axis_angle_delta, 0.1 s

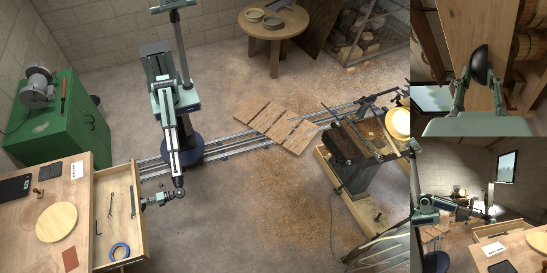R 728 -305 48, 0 -100 1, 0 -1 -100, 32. Base. Camera 1433 37 1499, -59 8 -80, 26 96 -9

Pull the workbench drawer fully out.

position: 0.0 2.7 -0.1; rotation: 0.22 0.03 0.97 0.4; gripper: 2.3
base: 0.0 0.0 0.0
